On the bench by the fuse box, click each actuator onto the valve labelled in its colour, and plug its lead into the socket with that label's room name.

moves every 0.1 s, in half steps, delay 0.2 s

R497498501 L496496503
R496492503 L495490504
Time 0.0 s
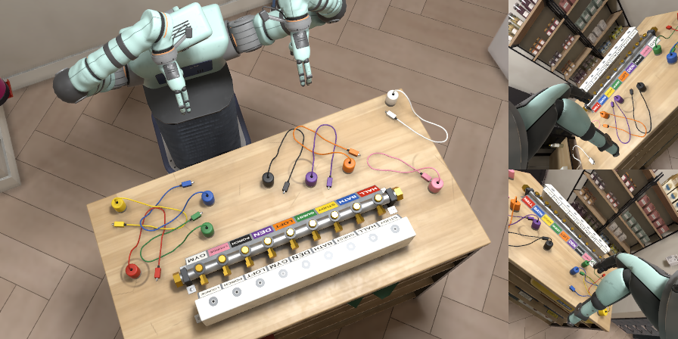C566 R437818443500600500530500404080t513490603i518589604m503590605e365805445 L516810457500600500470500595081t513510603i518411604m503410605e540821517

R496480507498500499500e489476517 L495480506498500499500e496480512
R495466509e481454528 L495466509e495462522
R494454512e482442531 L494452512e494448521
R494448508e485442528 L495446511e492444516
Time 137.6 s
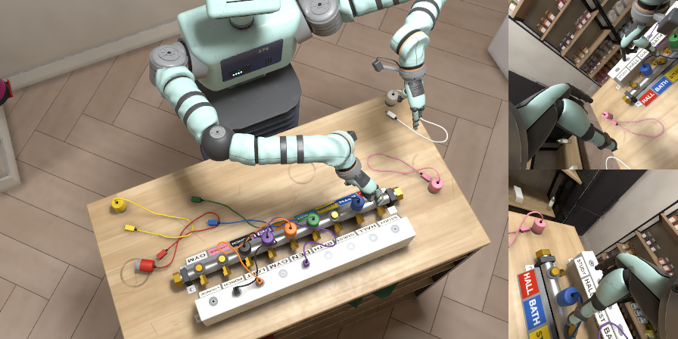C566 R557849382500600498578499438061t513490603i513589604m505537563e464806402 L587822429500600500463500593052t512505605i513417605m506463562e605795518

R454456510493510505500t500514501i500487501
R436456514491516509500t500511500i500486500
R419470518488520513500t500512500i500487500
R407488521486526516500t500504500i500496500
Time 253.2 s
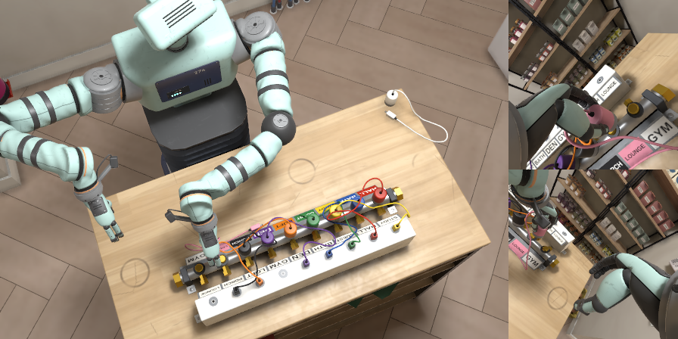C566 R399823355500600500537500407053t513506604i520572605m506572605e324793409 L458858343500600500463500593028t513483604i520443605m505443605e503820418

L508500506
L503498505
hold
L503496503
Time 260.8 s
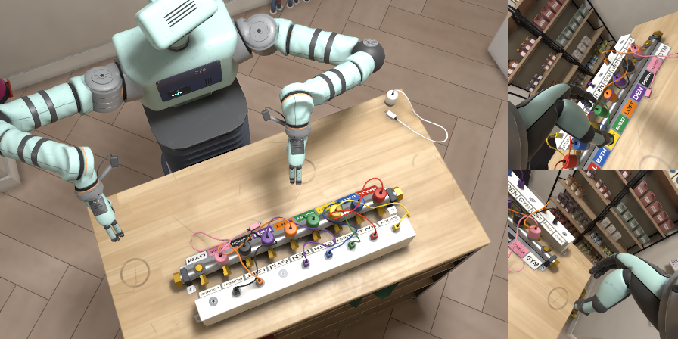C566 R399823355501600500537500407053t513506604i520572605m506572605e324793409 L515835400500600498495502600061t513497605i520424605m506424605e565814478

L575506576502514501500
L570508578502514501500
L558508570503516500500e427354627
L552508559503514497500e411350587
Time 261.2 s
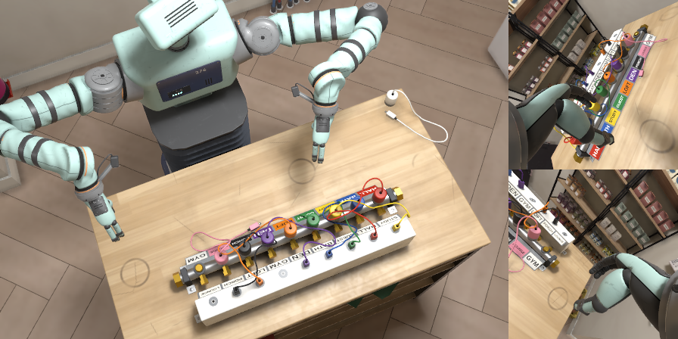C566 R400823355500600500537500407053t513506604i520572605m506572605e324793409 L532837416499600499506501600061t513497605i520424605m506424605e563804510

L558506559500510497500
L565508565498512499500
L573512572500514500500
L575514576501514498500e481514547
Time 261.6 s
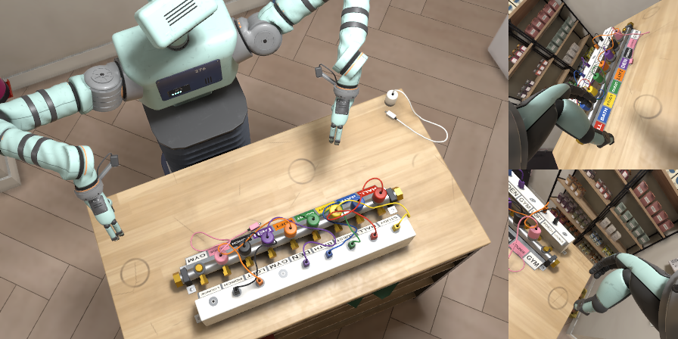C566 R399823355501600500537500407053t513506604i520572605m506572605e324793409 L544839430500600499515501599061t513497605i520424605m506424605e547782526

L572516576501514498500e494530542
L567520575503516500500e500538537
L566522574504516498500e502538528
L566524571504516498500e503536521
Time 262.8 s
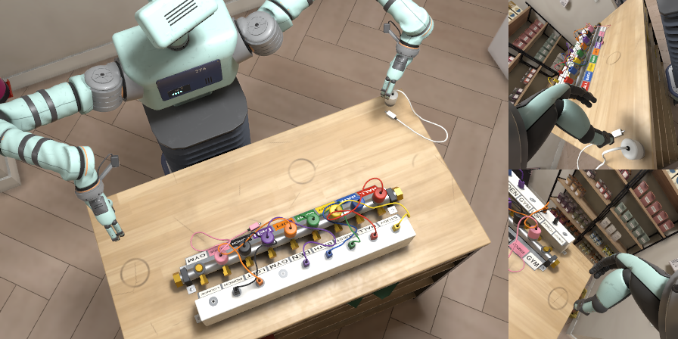C566 R400823356500600500537500407053t513506604i520572605m506572605e324793409 L586857472500600499540501592061t513497605i520424605m506424605e546800541

L516522519e505510497
L505508510e500504500
L499500504
hold
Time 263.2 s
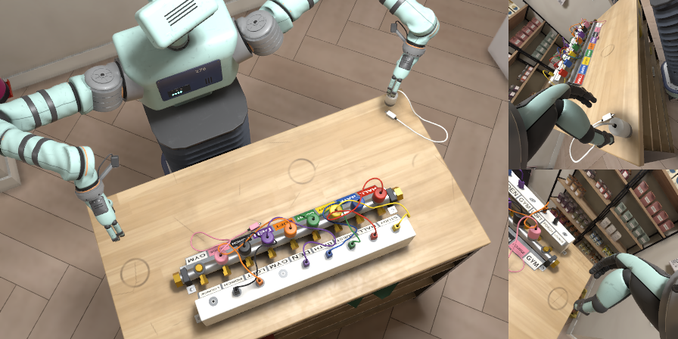C566 R400823355500600500537500407053t513506604i520572605m506572605e324793409 L592865478499600500541500591061t513497605i520424605m506424605e548804540

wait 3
L497496500
L496496499
hold
hold
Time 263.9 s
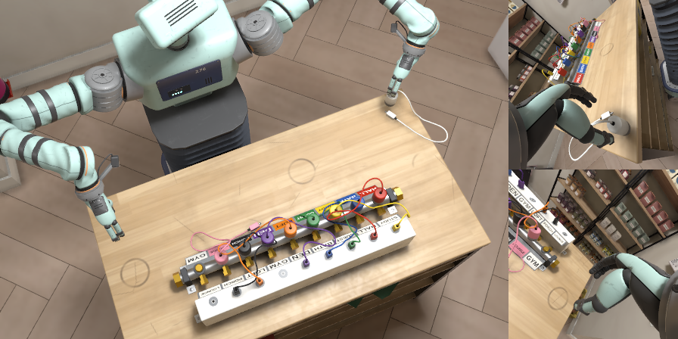C566 R400823356500600500537500407053t513506604i520572605m506572605e324793409 L592865478500600500541500591061t513497605i520424605m506424605e548804540

hold
L500514500t500495500i500506500m500505500
L500532500498498499500
L498544499498496499500t500495500i500506500m500505500
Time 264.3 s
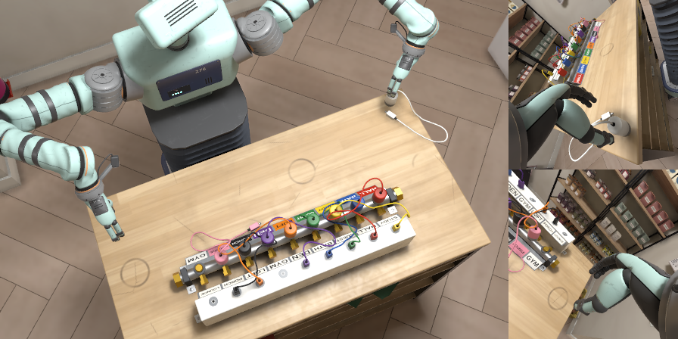C566 R400823356500600500537500407053t513506604i520572605m506572605e324793409 L591866478500600500541500591061t513497605i520424605m506424605e548804540

L498550499500496500500t500496500i500505500m500505500
L500548500t500496500i500505500m500505500
L499542502501498498500t500496500i500505500m500505500
L499530502t500496500i500505500m500505500
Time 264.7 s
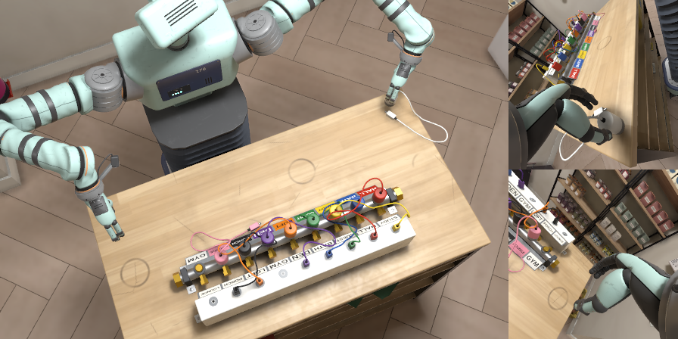C566 R400823356500600500537500407053t513506604i520572605m506572605e324793409 L592876477500600500539500592048t513492605i520432605m506431605e550805538

L499520502t500496500i500505500m500505500
L497508503t500496500i500505500m500505500
Lt500496500i500505500m500505500
Lt500496500i500505500m500505500
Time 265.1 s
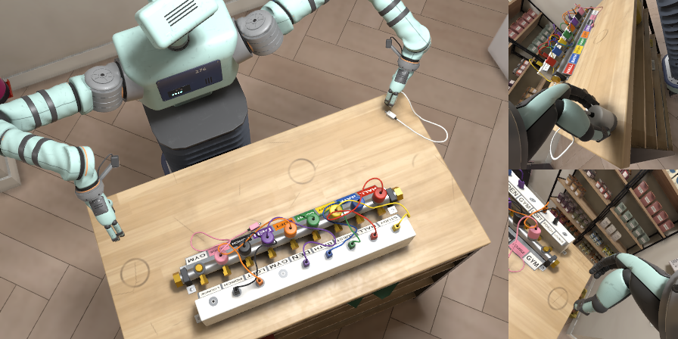C566 R400823356500600500537500407053t513506604i520572605m506572605e324793409 L592883477500600500538500593036t513486605i520439605m506438605e552806536

Lt500495500i500505500m500505500
Lt500499500i499500500m499500500
Lt501488498i499504499m499504499
Lt502477494i498509497m499509496
Lt502471491i498514496m500513495
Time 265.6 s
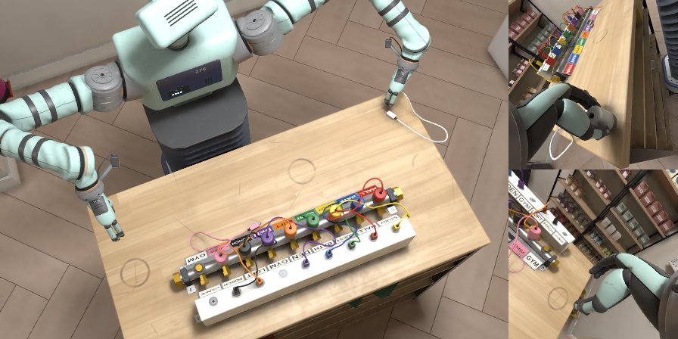C566 R400823355500600500537500407053t513506604i520572605m506572605e324793409 L592883477500600500538500593031t513485605i520442606m505441605e551806536

Lt502473491
Lt502472491i498515496m500514495
hold
hold
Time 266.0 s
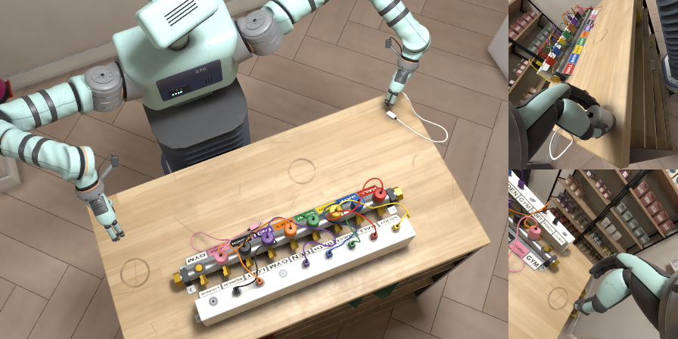C566 R400823356500600500537500407053t513506604i520572605m506572605e324793409 L592883477500600500538500593028t513482604i520442605m505442605e551806536

L494480498e494506510
L488462493
L478446486
L464436478
L449436465
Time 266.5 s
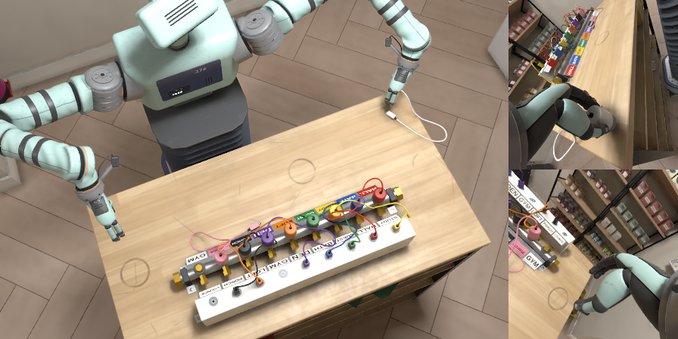C566 R400823355500600500537500407053t513506604i520572605m506572605e324793409 L591880476501600500538500593028t513482605i520443605m505442605e550807538

L438442456
L429452448
L423460443500498500500
L418470442
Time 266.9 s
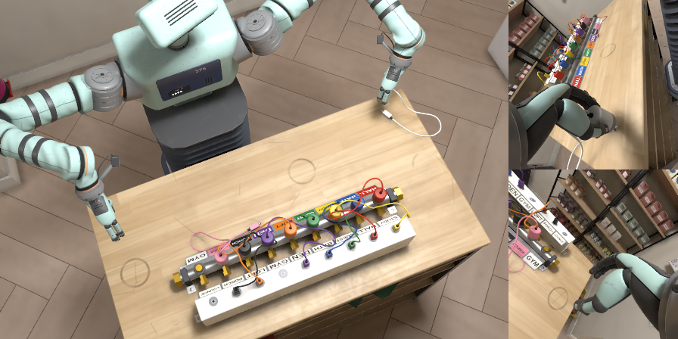C566 R400823356500600500537500407053t513506604i520572605m506572605e324793409 L579865467501600501538499593028t513482605i520443605m505442605e546803542

L415476439499496502500
L413482439e513494482
L413484439499496502500e518496476
L414486441
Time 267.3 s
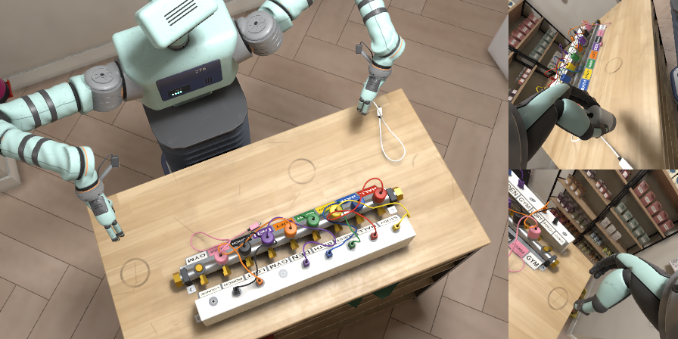C566 R400823355500600500537500407053t513506604i520572605m506572605e324793409 L561860454501600501535498594028t513482605i520443605m505442605e547801540

L413488442499496502500
L411490444499496502500
L409490447499496502500
L408490448497496500500t501472491
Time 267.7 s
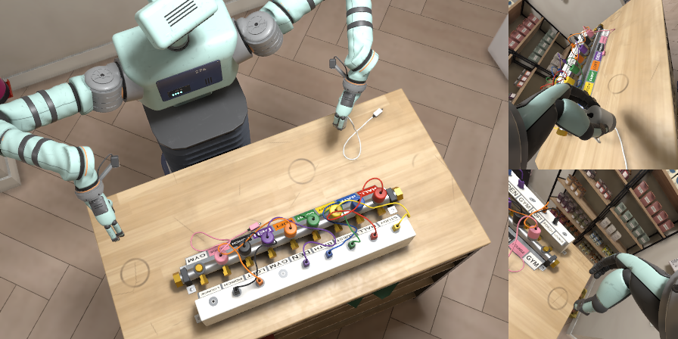C566 R400823355500600500537500407053t513506604i520572605m506572605e324793409 L545858442501600501533498594028t513482605i520443605m505442605e551799534

L412492452
L437492466499498502500
L463494482
L474496491e510502469
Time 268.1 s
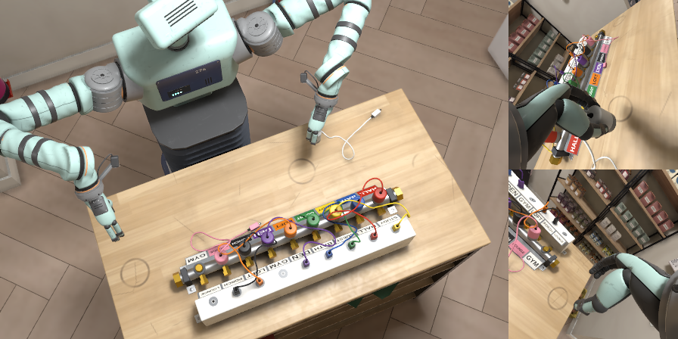C566 R399823355500600500537500407053t513506604i520572605m506572605e324793409 L524856430502600501531499595028t512482604i520443605m505442605e559797516

L475498492e512508473
L475498492e520546473
L476496491e524568471
L475496489499498502500e527590465
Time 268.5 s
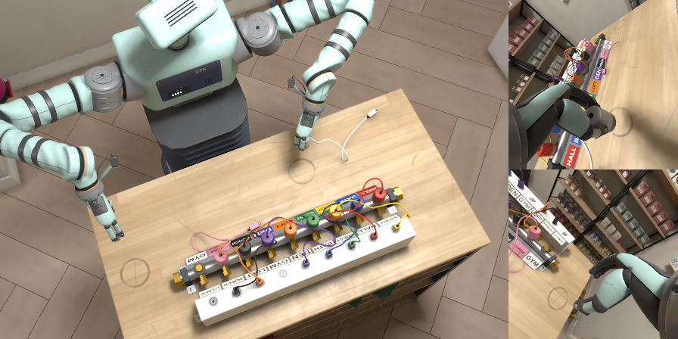C566 R399823356500600500537500407053t513506604i520572605m506572605e324793409 L518856427501600501530499595028t512482604i520443605m505442605e562799510

L476496491e525608461
L474494491500500500500e517646439
L472494490500498500500e492712404
L474496491502496501500e447736374
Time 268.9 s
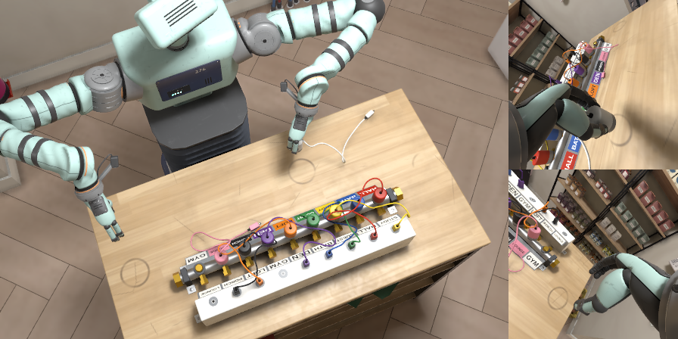C566 R399823355500600500537500407053t513506604i520572605m506572605e324793409 L513856425501600501530498596028t511482604i520443605m505442605e567824501

L476496488500498500500e396714357
L473494485e390642376
L467492483498500496500e417570409
L468492486498500496500e443530434
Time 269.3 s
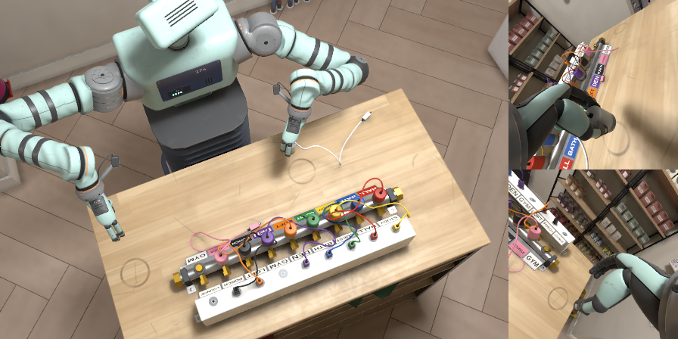C566 R400823355500600500537500407053t513506604i520572605m506572605e324793409 L508856422499600502528499596028t511482604i520443605m505442605e549867475

L450492482t504472490e461506438
L423494474498498499500e470486430
L404496468498496499500e477468425
L398496466498496499500e479454422
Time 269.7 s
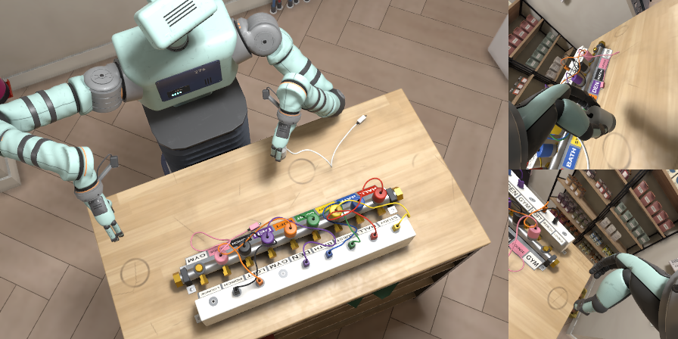C566 R399823356500600500537500407053t513506604i520572605m506572605e324793409 L498855417500600501527499596028t512482604i520443605m505442605e540869460

L401494466500496500500e478444424
L401492466499496502500e471440426
L403492463e461438428
L406492460499498502500e453440432
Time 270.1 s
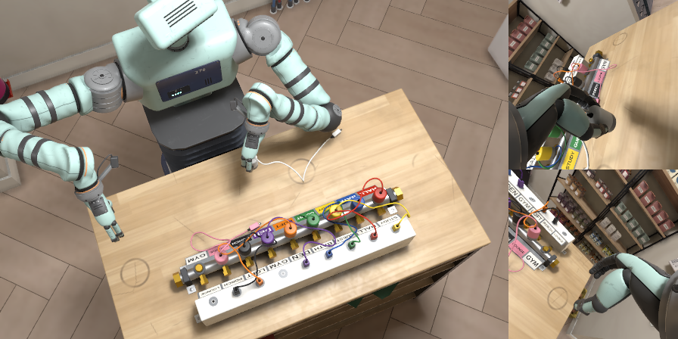C566 R399823355500600500537500407053t513506604i520572605m506572605e324793409 L476855409502600501523498597028t512482604i520443606m505442605e535857443

L409490452499496502500e445446438
L413486445e434460447
L422484437497498503500e425482458
L433482428497496503500e421496467
